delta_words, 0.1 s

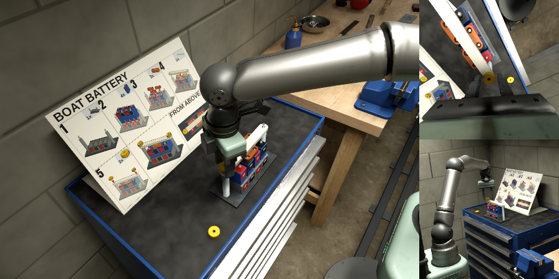R 0 513 407, -1 100 0, 44 0 -90, 37. Camera 1603, -5 72 69, 100 7 0

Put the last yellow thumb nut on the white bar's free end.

R up 3 tipaway 0
